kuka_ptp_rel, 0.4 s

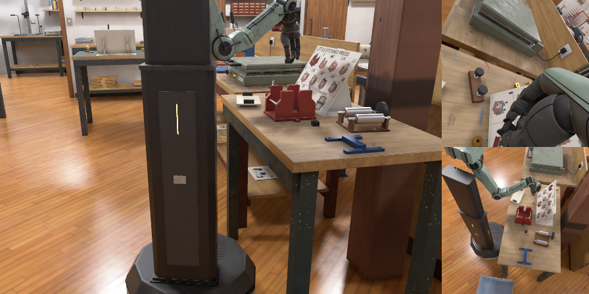R joints 63 14 112 23 -98 -45, 385 -416 1106, -6 -10 -99, 98 -20 -4, 17, tips 20 37 150, 28 74 151, 5 71 150, -16 84 145. Torso joints 839. Base. Camera -1507 -285 1300, 94 9 -32, 10 -100 0

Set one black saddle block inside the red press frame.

PTP_REL {A1 14.00, A2 -4.57, A3 4.95, A4 12.07, A5 -11.74, A6 -25.17}
GRIP(1.7)
